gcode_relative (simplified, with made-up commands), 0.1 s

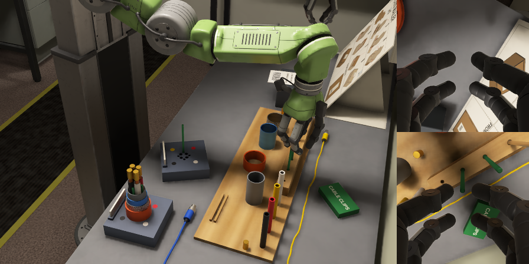R 563 -57 936, 0 0 -100, 29 96 0, 18, tips 18 -17 147, 18 17 147, -18 16 147, -18 -17 147. L 354 575 957, 0 -1 -100, 82 58 0, 15, tips 18 16 147, 18 -15 147, -18 -15 147, -18 15 147. Base. Camera 841 -904 1626, -44 66 -61, 83 55 0

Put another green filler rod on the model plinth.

T1 G91 G1 X0.4 Y-0.2 Z-1.8
T2 G91 G1 X0.0 Y0.0 Z0.0 A0.0 B0.0 C0.0 S15.2
